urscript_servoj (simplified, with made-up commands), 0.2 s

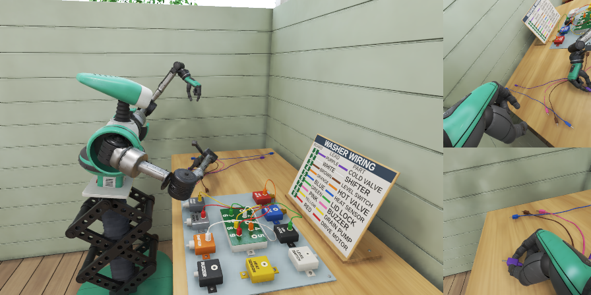R joints 74 25 -79 96 109 -51 6, 374 134 27, -63 32 -71, 45 89 0, 2, tips 16 34 124, 16 58 126, 7 44 67, -10 40 59, -21 40 54. L joints 135 78 -76 91 109 -101 -8, 423 386 380, 0 -1 -100, -85 52 0, 16, tips 15 -25 124, 16 -68 125, 7 -43 74, -10 -40 65, -21 -39 60. Torso joints 205. Base. Camera 298 -1207 594, 17 93 -32, 98 -18 0
right: servoj([1.3000, 0.4450, -1.3824, 1.6776, 1.8958, -0.8871, 0.1017])
right: rq_move(251)
right: set_thumb([0.016, 0.034, 0.124])
right: set_index([0.016, 0.058, 0.126])
right: set_middle([0.007, 0.044, 0.067])
right: set_ring([-0.010, 0.040, 0.059])
right: set_little([-0.021, 0.040, 0.054])
left: servoj([2.3598, 1.3558, -1.3283, 1.5895, 1.9107, -1.7676, -0.1363])
left: rq_move(213)
left: set_thumb([0.015, -0.025, 0.124])
left: set_index([0.016, -0.068, 0.125])
left: set_middle([0.007, -0.043, 0.074])
left: set_ring([-0.010, -0.040, 0.065])
left: set_little([-0.021, -0.039, 0.060])
set_torso([0.205])
set_base([0.000, 0.000, 0.0000])

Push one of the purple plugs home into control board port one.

right: servoj([1.3282, 0.4517, -1.3543, 1.6953, 1.9023, -0.8739, 0.1966])
right: rq_move(255)
right: set_thumb([0.016, 0.042, 0.122])
right: set_index([0.017, 0.050, 0.123])
right: set_middle([0.007, 0.044, 0.064])
right: set_ring([-0.010, 0.041, 0.057])
right: set_little([-0.021, 0.041, 0.052])
left: rq_move(214)
left: set_thumb([0.016, -0.026, 0.124])
left: set_index([0.015, -0.069, 0.125])
left: set_middle([0.006, -0.043, 0.074])
set_base([0.000, 0.000, -0.0001])
